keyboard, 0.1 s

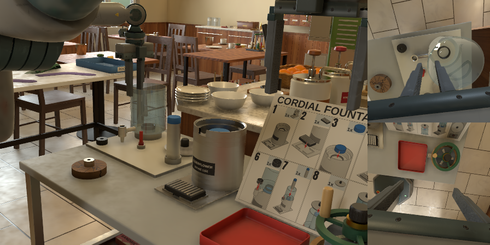R 202 132 630, 0 100 0, 72 0 -70, 128. L -159 305 1387, 0 100 0, 71 0 71, 32. Base. Camera 1290, 1 28 96, 100 -3 0

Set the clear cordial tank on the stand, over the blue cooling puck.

L> a1 f1
